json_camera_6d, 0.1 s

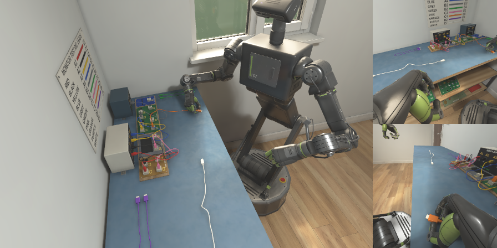R 82 -83 1477, 57 72 39, -34 64 -69, 12, tips 17 28 106, 17 67 108, 7 43 74, -10 40 66, -21 39 59. L 377 137 970, 1 34 94, 99 -15 5, 15, tips 17 -26 107, 17 -68 108, 7 -44 74, -10 -40 66, -21 -39 60. Base. Camera 898, -9 -76 -65
{"right": {"position": [0.082, -0.083, 1.477], "rotation": [0.747, -0.268, -0.609, -0.337, 0.637, -0.694], "gripper": 0.012, "thumb": [0.017, 0.028, 0.106], "index": [0.017, 0.067, 0.108], "middle": [0.007, 0.043, 0.074], "ring": [-0.010, 0.040, 0.066], "little": [-0.021, 0.039, 0.059]}, "left": {"position": [0.377, 0.137, 0.970], "rotation": [-0.158, -0.929, 0.333, 0.987, -0.151, 0.048], "gripper": 0.015, "thumb": [0.017, -0.026, 0.107], "index": [0.017, -0.068, 0.108], "middle": [0.007, -0.044, 0.074], "ring": [-0.010, -0.040, 0.066], "little": [-0.021, -0.039, 0.060]}, "base": [0.000, 0.000, 0.000]}

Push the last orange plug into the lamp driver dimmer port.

{"right": {"position": [0.083, -0.079, 1.481], "rotation": [0.747, -0.269, -0.608, -0.336, 0.637, -0.694], "gripper": 0.013, "thumb": [0.017, 0.027, 0.106], "index": [0.017, 0.067, 0.108], "middle": [0.007, 0.043, 0.074], "ring": [-0.010, 0.040, 0.067], "little": [-0.021, 0.039, 0.059]}, "left": {"position": [0.377, 0.137, 0.970], "rotation": [-0.158, -0.929, 0.334, 0.987, -0.150, 0.049], "gripper": 0.016, "thumb": [0.017, -0.025, 0.107], "index": [0.018, -0.068, 0.108], "middle": [0.007, -0.044, 0.073], "ring": [-0.010, -0.040, 0.066], "little": [-0.021, -0.039, 0.060]}, "base": [0.000, 0.000, 0.000]}
